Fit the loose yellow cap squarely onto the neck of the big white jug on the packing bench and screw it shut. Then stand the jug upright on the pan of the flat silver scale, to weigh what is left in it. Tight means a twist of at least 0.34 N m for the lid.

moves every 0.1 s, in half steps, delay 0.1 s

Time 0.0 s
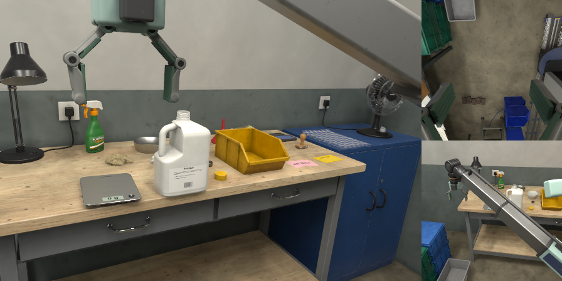C517 R474523348500600500589500546096e497477348

hold
R500496500
R500482500e500482500
R500462500e500462500
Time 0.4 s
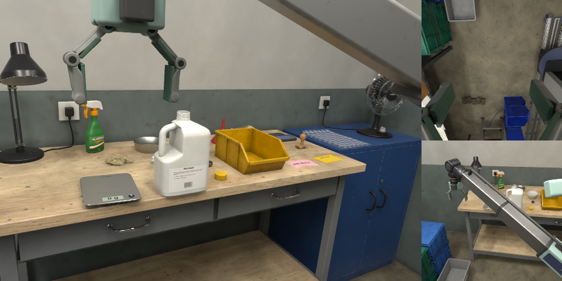C517 R474523348500600500589500546096e497477348

R500442500e499444498
R500432500e500432500
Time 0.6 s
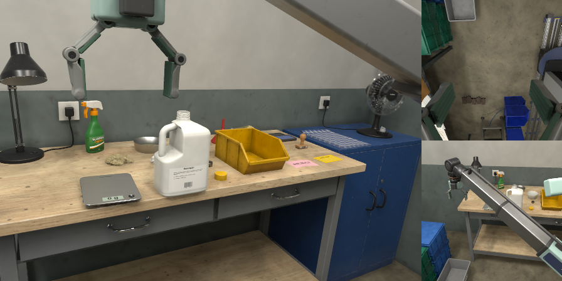C517 R474521348500600500589500546096e497474348

R500432500e500432500
R500436500e500436500
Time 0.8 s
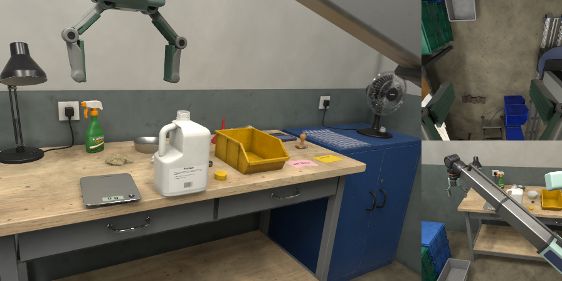C517 R474515348500600500589500546096e497469348

R500448500e500446500
R500466500
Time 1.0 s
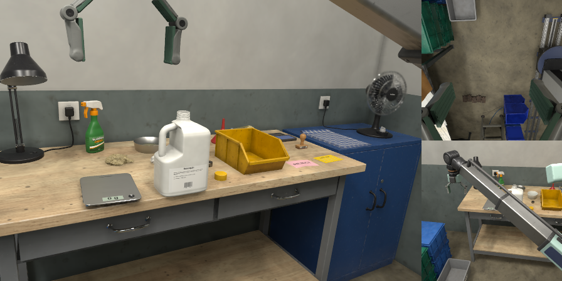C517 R474510348500600500589500546096e497464348

hold
hold
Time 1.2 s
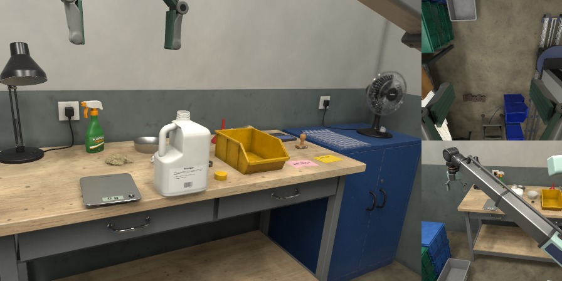C517 R474506348500600500589500546096e497460348

hold
hold
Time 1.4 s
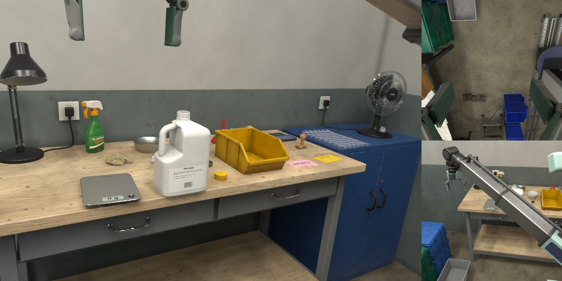C517 R474506348500600500589500546096e497460348

B504500500
B513500500
B525500500
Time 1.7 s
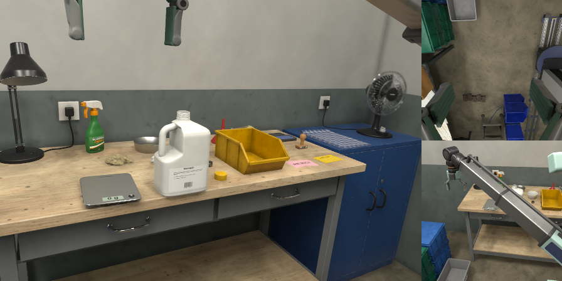C517 R474506348500600500589500546096e497460348

B537500500
B547500500
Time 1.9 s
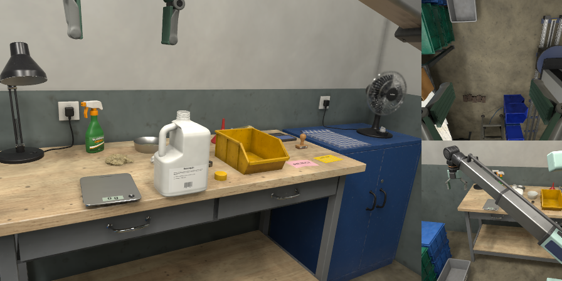C517 R472506352500600500589500546096e495460352

B556500500
B562500499
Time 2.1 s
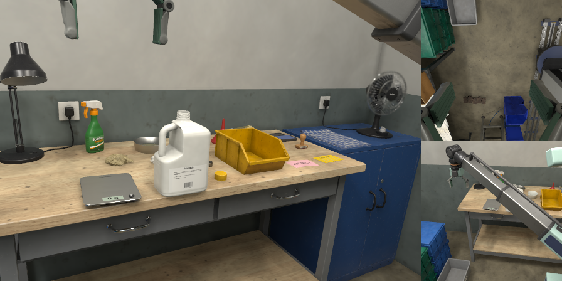C517 R466506363500600500589500546096e488460365

B567500499
B570500499
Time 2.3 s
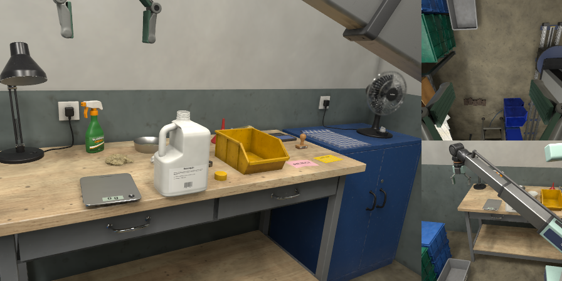C517 R460506375500600500589500546096e481460378

B571500500
B569500500
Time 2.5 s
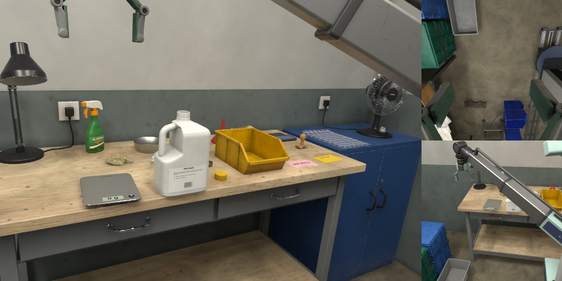C517 R453506388500600500589500546096e474460391

B565500500
B560500500
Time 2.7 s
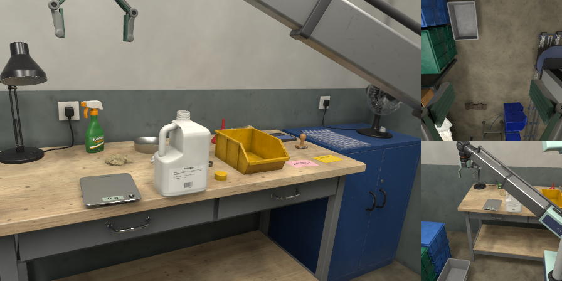C517 R447506401500600500589500546096e468460403

B553500500
B545500499
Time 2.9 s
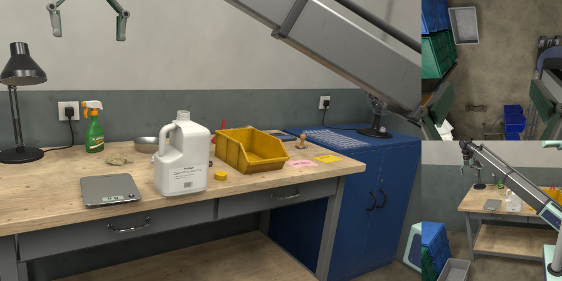C517 R441506412500600500589500546096e463460414

B534500499
B523500500
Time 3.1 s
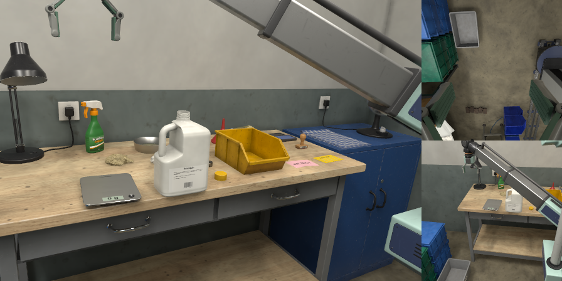C517 R437506420500600500589500546096e459460421

B511500500
hold
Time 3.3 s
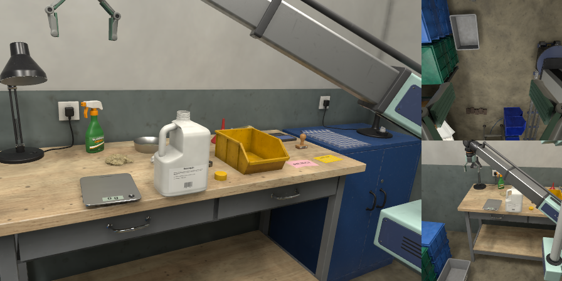C517 R435506423500600500589500546096e458460423

hold
hold
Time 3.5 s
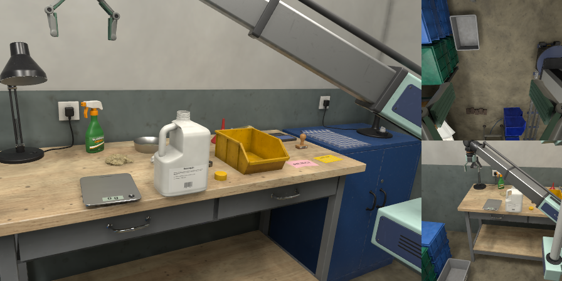C517 R435506424500600500589500546096e458460423

hold
hold
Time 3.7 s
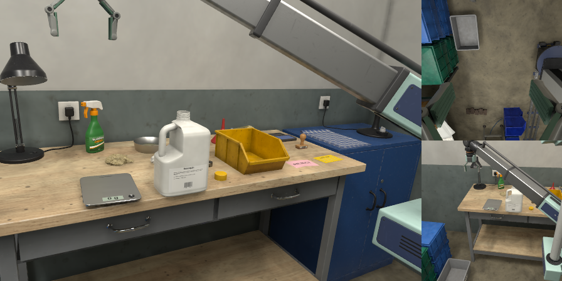C517 R435506423500600500589500546096e458460423

hold
R517518520500498500472
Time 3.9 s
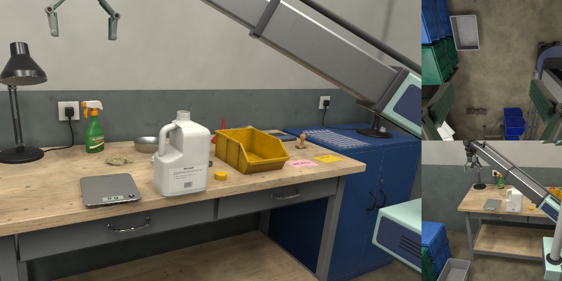C517 R435506424500600500589500546096e458460423

R534534544
R558544576500496500500
